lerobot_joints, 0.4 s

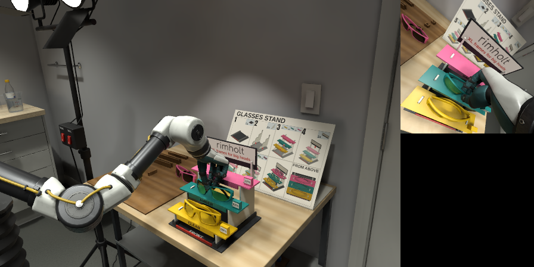R joints 36 51 82 45 -84 3, 521 -564 143, -7 1 -100, 98 -19 -7, 3, tips 15 36 125, 24 54 126, 6 55 125, -10 42 58, -22 41 52. Torso joints 314. Base. Camera -175 -1000 582, 79 52 -31, 54 -84 -5
{"j1.pos": 36.2, "j2.pos": 51.0, "j3.pos": 81.5, "j4.pos": 45.1, "j5.pos": -84.3, "j6.pos": 3.4, "grip.pos": 3, "thumb_x.pos": 14.8, "thumb_y.pos": 36.0, "thumb_z.pos": 125.0, "index_x.pos": 24.0, "index_y.pos": 53.7, "index_z.pos": 125.9, "middle_x.pos": 6.0, "middle_y.pos": 54.7, "middle_z.pos": 125.1, "ring_x.pos": -10.2, "ring_y.pos": 42.0, "ring_z.pos": 57.6, "little_x.pos": -21.6, "little_y.pos": 41.1, "little_z.pos": 52.4, "t1.pos": 314.2, "forward.pos": 0.0, "left.pos": 0.0, "turn_left.pos": 0.0}

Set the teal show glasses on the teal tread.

{"j1.pos": 35.9, "j2.pos": 51.0, "j3.pos": 81.7, "j4.pos": 45.1, "j5.pos": -84.1, "j6.pos": 3.5, "grip.pos": 15, "thumb_x.pos": 14.8, "thumb_y.pos": 32.1, "thumb_z.pos": 124.9, "index_x.pos": 23.9, "index_y.pos": 61.5, "index_z.pos": 125.8, "middle_x.pos": 6.0, "middle_y.pos": 61.0, "middle_z.pos": 125.1, "ring_x.pos": -10.1, "ring_y.pos": 41.5, "ring_z.pos": 61.3, "little_x.pos": -21.6, "little_y.pos": 41.1, "little_z.pos": 54.9, "t1.pos": 314.1, "forward.pos": 0.1, "left.pos": 0.2, "turn_left.pos": 0.0}
